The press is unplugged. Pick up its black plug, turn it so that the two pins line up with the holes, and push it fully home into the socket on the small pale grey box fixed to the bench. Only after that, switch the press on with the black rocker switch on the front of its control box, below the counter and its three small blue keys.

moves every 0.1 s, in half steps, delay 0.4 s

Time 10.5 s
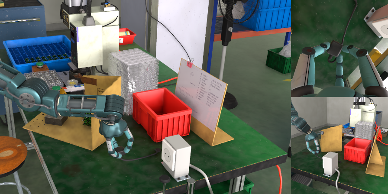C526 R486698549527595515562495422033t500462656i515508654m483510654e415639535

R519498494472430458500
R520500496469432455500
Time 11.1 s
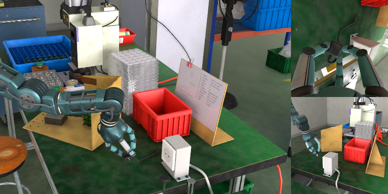C526 R493696546551583524586450490032t500462656i514508653m484509654e414641536

R520504496456446450500
R518504496453448449500
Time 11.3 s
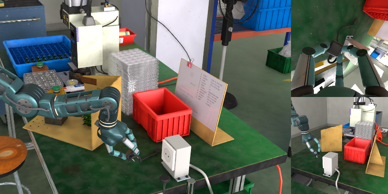C526 R495695545558577527576437516032t500462656i514508653m484509654e411646538

R521506497451452448500
R521506497448456447500
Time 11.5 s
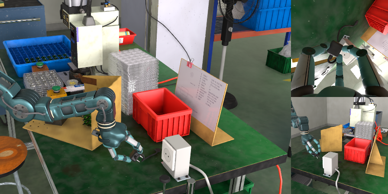C526 R498696545565571529559430540032t500462656i514508653m484509654e407651539

R523506498445458446500
R523508498446464447500
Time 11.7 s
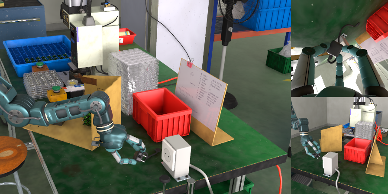C526 R500696544571563531536429561032t500462656i514508654m484509654e402657540

R524510500450470450500
R522510501455476457500
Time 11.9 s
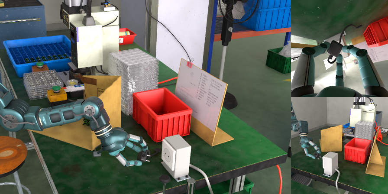C526 R502696544576556533512438577032t500462656i514508654m484509654e397662541

R521508504459480461500
R525510507469486470500
